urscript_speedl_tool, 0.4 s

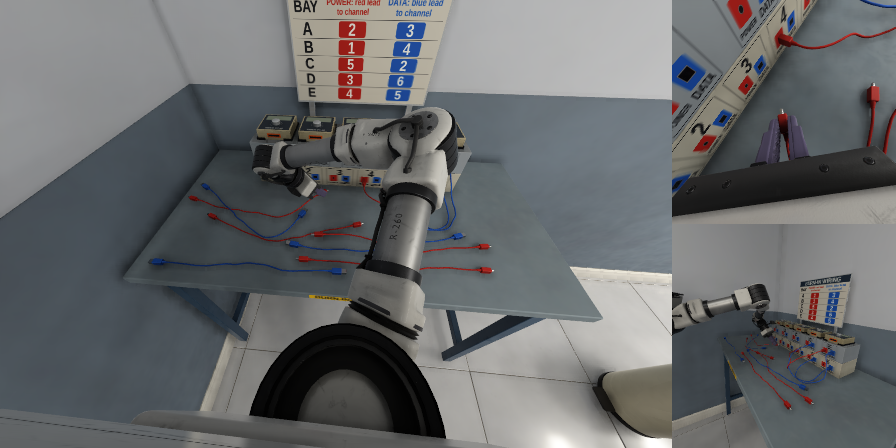R -48 489 550, 52 76 38, 59 0 -81, 12. Base. Head 5 50. Camera 543, 0 76 64, 100 0 0

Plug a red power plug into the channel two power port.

speedl(in_tool([-0.018, -0.063, -0.022, 0.43, 0.02, -0.50]), a=5)
rq_move(255)
set_base([0.000, 0.000, 0.000])
set_head([0.00, 0.00])
